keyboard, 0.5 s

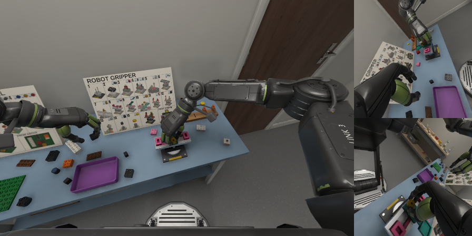R -13 454 277, 0 100 1, -82 1 -57, 16, tips 14 32 124, 24 64 125, 6 63 124, -10 41 58, -22 41 52. L -304 366 237, 0 100 1, -77 0 -64, 31, tips 15 -24 124, 24 -70 126, 6 -70 125, -10 -40 66, -21 -39 59. Base. Head 0 49. Camera 1404, 0 75 66, 100 0 0

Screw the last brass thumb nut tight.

R> e35 x15 thumb -1 -2 2 index 0 -1 0 middle 0 0 1 ring -1 1 0
